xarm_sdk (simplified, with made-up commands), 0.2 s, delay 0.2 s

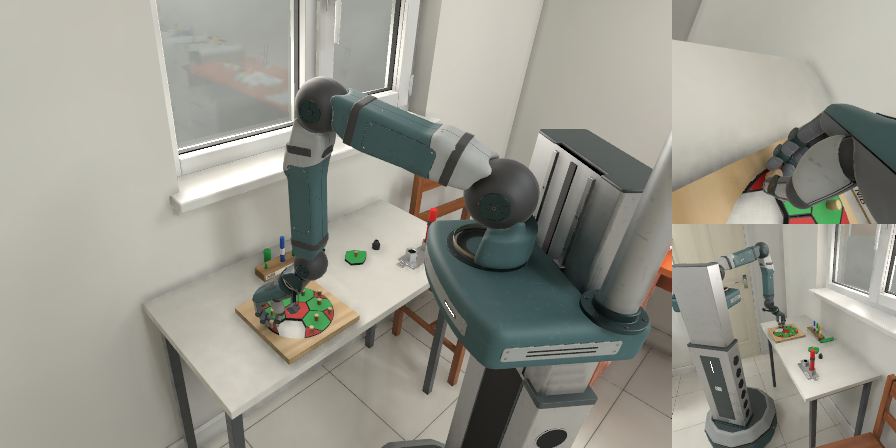R 440 -245 41, -8 -5 -100, 88 -47 -5, 5, tips 15 36 124, 24 56 125, 6 56 126. Base. Camera 418 620 859, -13 -84 -52, -99 12 4
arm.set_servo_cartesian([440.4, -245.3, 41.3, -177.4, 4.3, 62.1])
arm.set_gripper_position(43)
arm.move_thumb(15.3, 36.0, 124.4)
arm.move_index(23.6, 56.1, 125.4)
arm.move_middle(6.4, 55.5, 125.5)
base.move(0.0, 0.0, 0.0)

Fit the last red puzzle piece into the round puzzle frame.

arm.set_servo_cartesian([441.2, -246.5, 38.5, -177.6, 3.9, 61.6])
arm.set_gripper_position(0)
arm.move_thumb(14.9, 39.4, 123.4)
arm.move_index(23.5, 54.2, 125.0)
arm.move_middle(6.3, 54.1, 125.1)
base.move(-0.1, 0.0, 0.0)
